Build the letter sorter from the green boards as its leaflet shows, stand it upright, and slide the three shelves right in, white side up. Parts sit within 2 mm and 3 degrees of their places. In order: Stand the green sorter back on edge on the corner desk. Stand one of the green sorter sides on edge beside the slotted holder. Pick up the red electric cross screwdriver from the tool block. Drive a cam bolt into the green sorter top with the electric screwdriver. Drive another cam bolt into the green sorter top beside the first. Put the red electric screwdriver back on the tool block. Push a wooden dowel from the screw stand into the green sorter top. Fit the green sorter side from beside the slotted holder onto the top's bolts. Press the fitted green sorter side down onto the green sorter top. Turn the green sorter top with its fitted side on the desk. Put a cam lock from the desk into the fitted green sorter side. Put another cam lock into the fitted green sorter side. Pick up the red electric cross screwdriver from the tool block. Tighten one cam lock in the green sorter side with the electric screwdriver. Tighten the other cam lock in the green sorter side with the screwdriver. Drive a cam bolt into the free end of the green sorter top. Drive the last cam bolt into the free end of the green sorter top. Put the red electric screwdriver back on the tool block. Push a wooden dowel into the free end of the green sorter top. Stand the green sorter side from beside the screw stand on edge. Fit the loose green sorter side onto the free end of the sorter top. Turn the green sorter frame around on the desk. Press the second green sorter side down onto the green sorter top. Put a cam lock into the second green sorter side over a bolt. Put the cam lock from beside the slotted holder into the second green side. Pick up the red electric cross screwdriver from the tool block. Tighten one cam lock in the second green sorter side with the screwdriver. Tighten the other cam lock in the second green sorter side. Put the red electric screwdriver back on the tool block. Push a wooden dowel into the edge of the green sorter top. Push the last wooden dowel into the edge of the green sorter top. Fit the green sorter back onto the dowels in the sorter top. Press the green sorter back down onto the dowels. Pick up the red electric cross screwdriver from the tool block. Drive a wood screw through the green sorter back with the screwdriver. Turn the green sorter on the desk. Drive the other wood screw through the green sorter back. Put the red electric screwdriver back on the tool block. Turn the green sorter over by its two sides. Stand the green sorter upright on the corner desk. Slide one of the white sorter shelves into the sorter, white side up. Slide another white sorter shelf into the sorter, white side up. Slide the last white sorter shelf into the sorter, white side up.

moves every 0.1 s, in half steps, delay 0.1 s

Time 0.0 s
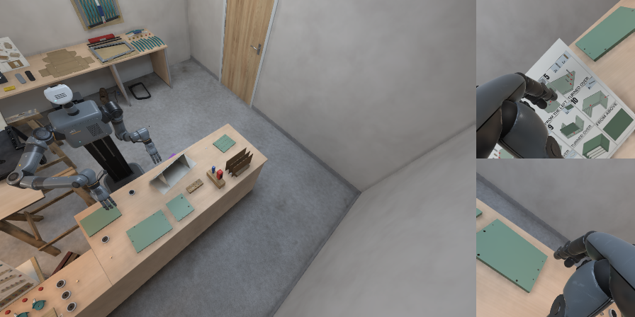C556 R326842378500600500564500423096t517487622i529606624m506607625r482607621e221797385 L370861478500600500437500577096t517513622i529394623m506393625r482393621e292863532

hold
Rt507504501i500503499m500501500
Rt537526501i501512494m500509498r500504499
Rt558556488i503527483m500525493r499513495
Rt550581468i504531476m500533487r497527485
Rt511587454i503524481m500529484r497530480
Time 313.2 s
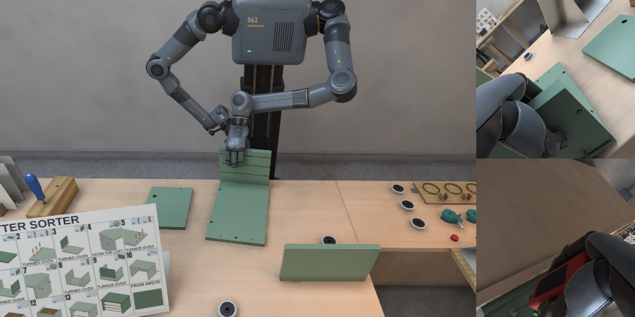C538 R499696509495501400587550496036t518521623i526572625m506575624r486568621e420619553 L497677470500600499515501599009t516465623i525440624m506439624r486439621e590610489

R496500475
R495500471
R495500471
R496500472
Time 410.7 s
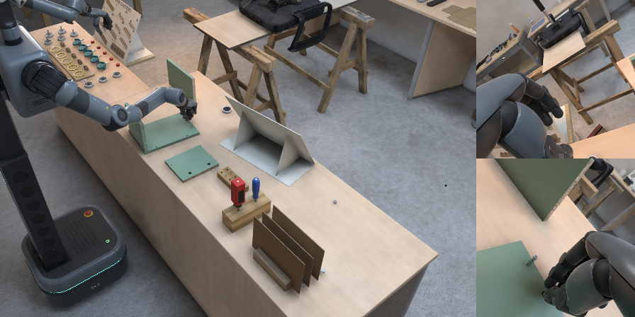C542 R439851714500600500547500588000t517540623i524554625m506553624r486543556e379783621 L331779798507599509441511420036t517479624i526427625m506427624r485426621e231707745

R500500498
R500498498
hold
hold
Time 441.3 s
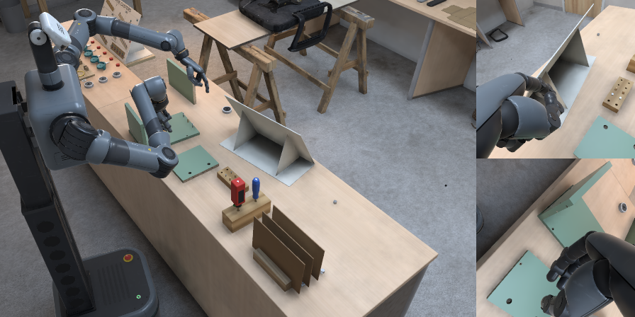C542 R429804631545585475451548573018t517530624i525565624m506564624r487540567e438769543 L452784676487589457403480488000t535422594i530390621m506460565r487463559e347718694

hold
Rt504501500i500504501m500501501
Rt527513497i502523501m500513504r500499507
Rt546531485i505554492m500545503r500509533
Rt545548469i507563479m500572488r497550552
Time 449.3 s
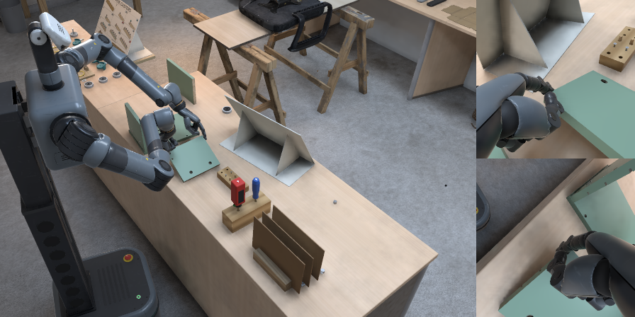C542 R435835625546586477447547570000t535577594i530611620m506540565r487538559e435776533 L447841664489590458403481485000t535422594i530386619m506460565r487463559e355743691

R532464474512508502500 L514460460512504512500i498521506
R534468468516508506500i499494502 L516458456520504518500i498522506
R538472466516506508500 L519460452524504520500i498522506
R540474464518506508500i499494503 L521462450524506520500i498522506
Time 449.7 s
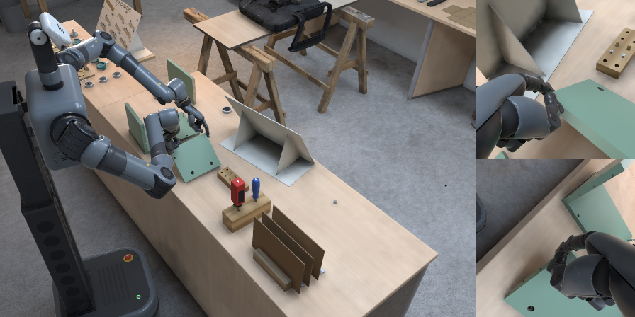C542 R440828619539591484444537574000t535577594i530610620m506540565r487538559e438775522 L452831658479593470406472481000t535422594i530388620m506460565r487463559e361740690

R540478464518508506500 L523468450524506520500i498522506
R540482464518508506500 L523472448524506520500i498522505
R540486464516508506500i500495502 L523476446522504520500i498522505
R540488464516508506500i500496501 L523480446522504518500e572490463
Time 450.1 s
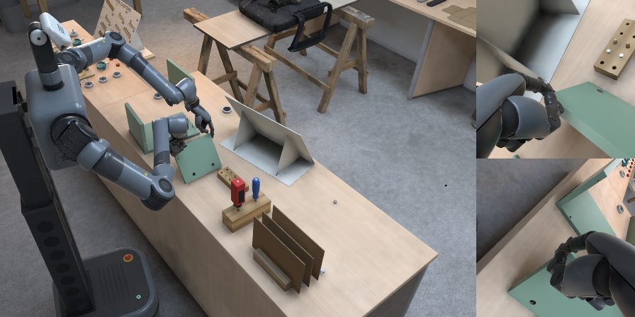C542 R446825611532595494442524578000t535577594i529610621m506540565r487538559e438774508 L459824650466593488410464475000t535422594i530390620m506460565r487463559e375739685

R540492466516508506500 L521486446520506518500
R538496468516508506500 L519490448518506518500
R536500472514506506500 L517494450516506518500
R534502474512506506500 L515496454516504516500
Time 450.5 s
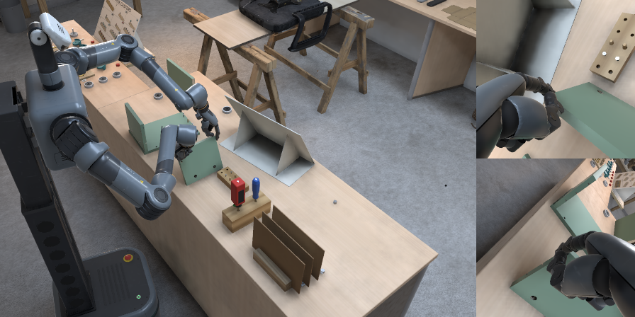C542 R451825603524597504440512579000t535577594i530610621m506540565r487538559e436772498 L465821642455590502415458469000t535422594i530390620m506460565r487463559e389738676

R532502476512508504500 L512498458514504514500
R530502480510510502500 L508502462512504514500i498521505
R528502482508508502500 L506502466510504512500
R524504486506508502500 L504504470506506512500
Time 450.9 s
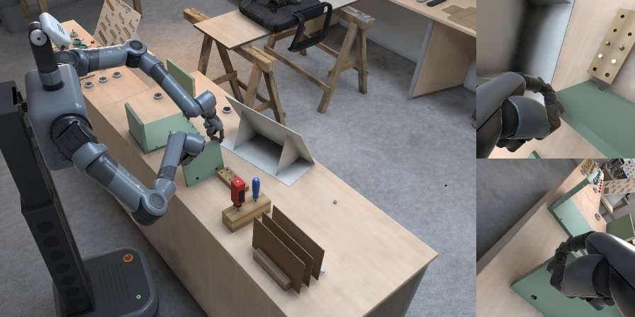C542 R455826598519597511440503580000t535577594i530611620m506540565r487538559e434771492 L469820636449585512418456463000t535422594i530390620m506460565r487463559e398738666

R520502494504508500500i499493502 L498504478502506508500
hold
R512500502
Li498522505
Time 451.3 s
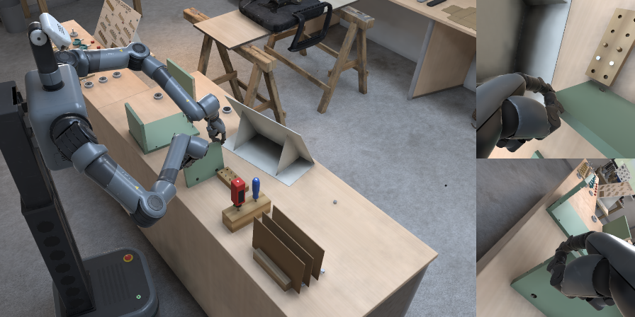C542 R456826597518598513440501580000t535577594i530611620m506540565r487538559e434771491 L470820635447584514419455463000t535422594i530390620m506460565r487463559e400738663

R514500502i499493502 L490506488498504506500
R518502494504508500500i499493503 L496504480502504508500
R524504488508508504500 L502502472504504510500
R526506484510508504500i499492503 L506502468506502512500
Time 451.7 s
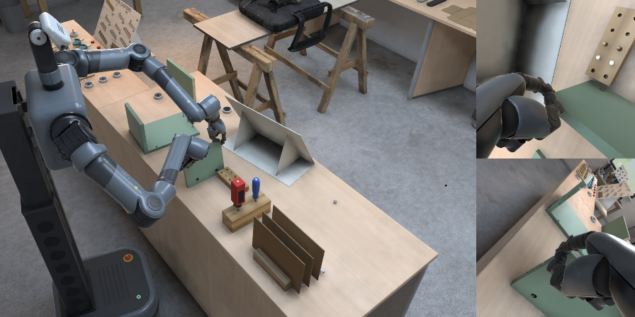C542 R456827597516598514440498580000t535577594i530611620m506540565r487538559e433771490 L471820634446583516419455462000t535422594i530390620m506460565r487463559e401738662

R526506484510508504500 L506502468506502512500
R526506484508508504500 L504502468506504512500i498522506
R524504486508508504500 L502502470506504512500
R518502494 L498502478
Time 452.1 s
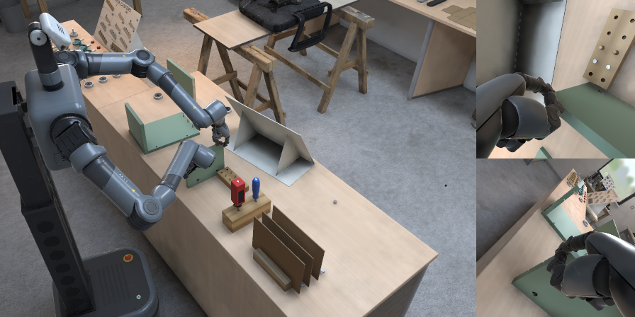C542 R459828592511597522440488579000t535577594i529610621m506540565r487538559e431771486 L474819629441577522423453458000t535422594i530389621m506460565r487463559e408740650

hold
R512500504500508498500 Li498523505
L488504492
hold
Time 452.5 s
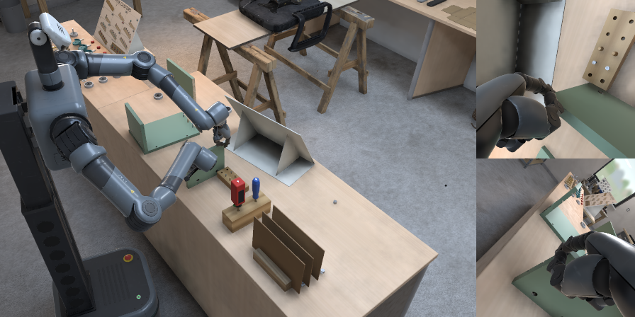C542 R459828592510597523440487579000t535577594i529610621m506540565r487538559e431771486 L475819629440577522423453457000t535422594i530390621m506460565r487463559e408740649

Li498521505
L492504488
L494504490i498521504
Ri499494502 L498504494
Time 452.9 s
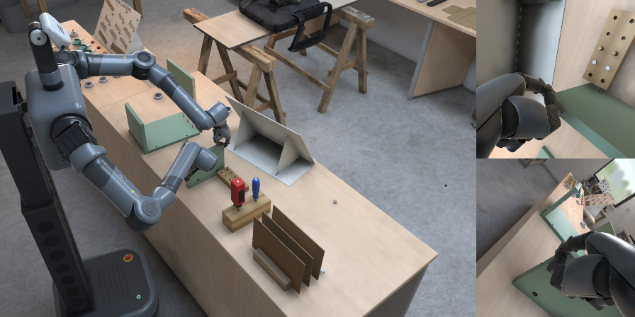C542 R459828592510597523440487579000t535577594i529609621m506540565r487538559e431771486 L475819629440577522423453457000t535422594i529391621m506460565r487463559e408740649

L502504498
L504502498
L506500500
L510496504
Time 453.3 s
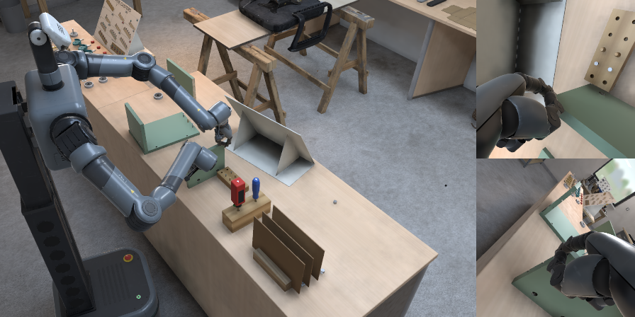C542 R460828592510597523441487580000t535577594i529609621m506540565r487538559e431771486 L477819630440577522423452458000t535422594i529396622m506460565r487463559e409740647

L510482504
R508500502i500496501 L508462502i499514502e504474502
Ri500498501 L506444502i499511502
Ri500499500 L506436502i499508501
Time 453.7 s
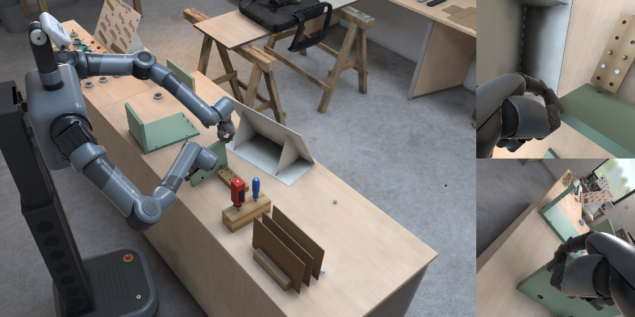C542 R461828592511597523442488581000t535577594i529605622m506540565r487538559e431771486 L479812631440577522423451459000t535422594i528405624m506460565r487463559e409736647

L504446502i500504501
Ri500501500 L504462502i500499500
Ri500504499 L502480504i501490499
Ri500504499 Li501487497
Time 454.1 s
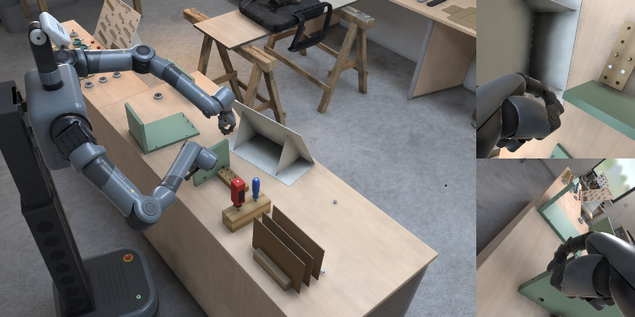C542 R461828593512597523443488581000t535577594i529607622m506540565r487538559e431771486 L480803632439576522423451459000t535422594i528405625m506460565r487463559e409732649

L500498500i501489497
Ri500502499 Li501490497
hold
hold
